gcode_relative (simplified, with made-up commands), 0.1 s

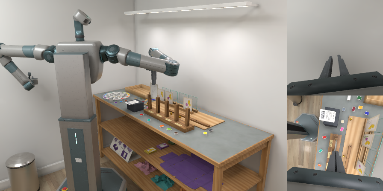R 308 -502 278, 0 0 -100, 71 -71 0, 2. L 361 652 294, 87 50 4, 50 -87 -1, 22. Base. Camera -1623 -722 774, 94 15 -30, 15 -99 -2

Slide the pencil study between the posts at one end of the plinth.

T1 G91 G1 X1.0 Y-0.4 Z-15.9 A0.0 B0.0 C0.0 S0.3
